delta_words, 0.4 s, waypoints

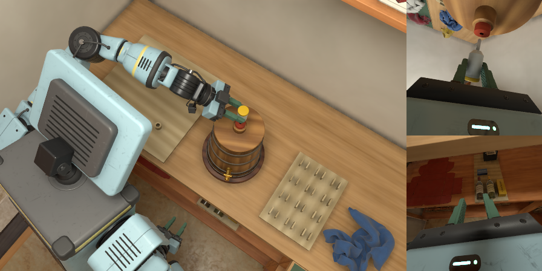R -95 1491 220, 45 53 72, 87 -8 -48, 40. L 122 1045 487, 84 50 -22, 26 0 97, 31. Base. Camera 2292, 0 93 37, 100 0 0

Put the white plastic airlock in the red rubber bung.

R right 0 L right 1 down 3 away 1 close 10 B500500500
